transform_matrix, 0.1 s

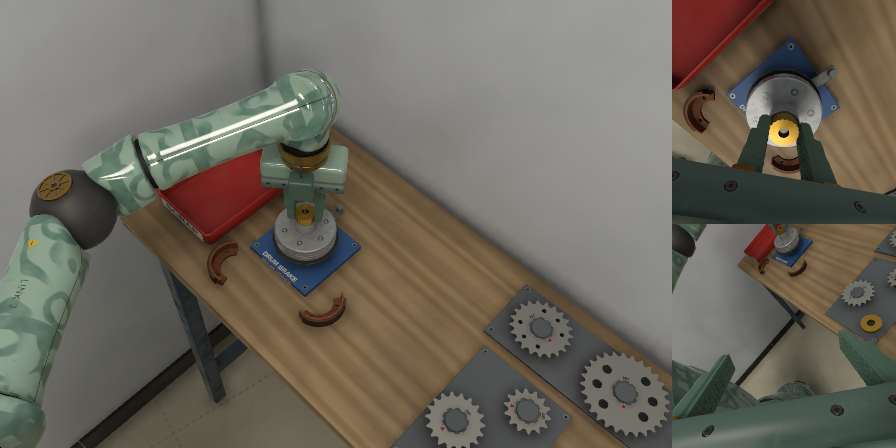R 392 -57 1081, 16 77 -62, 87 -41 -29, 110. L 602 415 921, -1 -1 -100, 73 -69 0, 28. Camera 279 -40 1673, 37 44 -82, 79 -61 3
right matrix: 0.475 0.866 0.157 0.392 0.489 -0.408 0.771 -0.057 0.732 -0.290 -0.617 1.081; gripper: 0.110
left matrix: 0.686 0.728 -0.008 0.602 0.728 -0.686 -0.010 0.415 -0.013 0.001 -1.000 0.921; gripper: 0.028

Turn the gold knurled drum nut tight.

right matrix: 0.474 0.866 0.156 0.392 0.489 -0.407 0.772 -0.057 0.732 -0.290 -0.617 1.081
left matrix: 0.945 0.328 0.000 0.601 0.328 -0.944 -0.020 0.413 -0.006 0.019 -1.000 0.920; gripper: 0.000
